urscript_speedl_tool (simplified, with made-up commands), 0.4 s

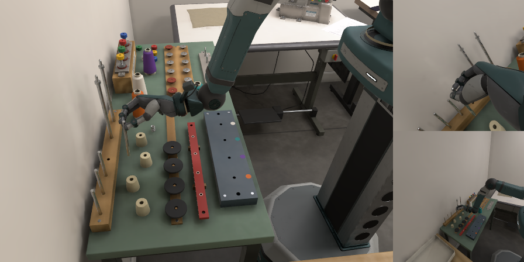R -180 513 597, -65 21 -73, -75 0 67, 3, tips 15 36 124, 22 55 122, 5 53 120. Base. Camera 1513, 0 67 74, 100 0 0

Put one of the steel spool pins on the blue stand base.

speedl(in_tool([-0.016, -0.194, -0.116, 0.13, -0.01, -0.03]), a=5)
rq_move(255)
set_thumb([0.000, 0.000, 0.000])
set_index([0.000, 0.000, 0.000])
set_middle([0.000, 0.000, 0.000])
set_base([0.000, 0.000, 0.000])
